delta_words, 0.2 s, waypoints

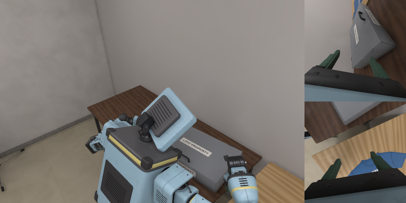R 345 997 706, 15 97 17, 88 -21 43, 89. L -136 1058 1312, 92 27 -27, -27 96 3, 90. Base. Camera 1267, -5 53 85, 100 9 0

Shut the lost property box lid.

done
